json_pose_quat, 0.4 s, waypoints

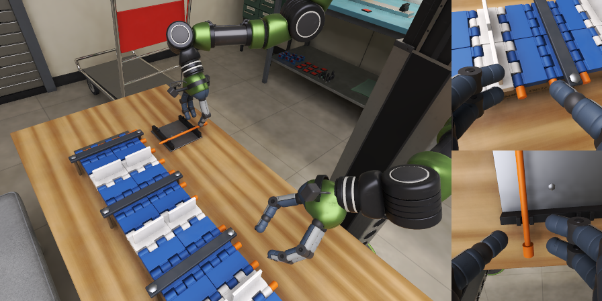R 510 -256 62, 0 0 -100, 29 -96 0, 34, tips 0 -26 145, 12 25 147, -12 25 147. L 534 220 126, 77 -3 -64, -4 -100 0, 40, tips 0 29 146, 12 -28 146, -12 -28 147. Base. Camera 742 414 581, -34 -65 -68, -91 40 7
{"right": {"position": [0.510, -0.256, 0.062], "rotation": [0.001, 0.989, 0.147, 0.002], "gripper": 0.034, "thumb": [0.000, -0.026, 0.145], "index": [0.012, 0.025, 0.147], "middle": [-0.012, 0.025, 0.147]}, "left": {"position": [0.534, 0.220, 0.126], "rotation": [0.009, 0.906, -0.017, 0.424], "gripper": 0.040, "thumb": [0.000, 0.029, 0.146], "index": [0.012, -0.028, 0.146], "middle": [-0.012, -0.028, 0.147]}, "base": [0.000, 0.000, 0.000]}

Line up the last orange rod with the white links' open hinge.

{"right": {"position": [0.558, -0.242, 0.070], "rotation": [0.001, 0.991, 0.137, 0.004]}, "left": {"position": [0.535, 0.220, 0.126], "index": [0.012, -0.027, 0.146]}}
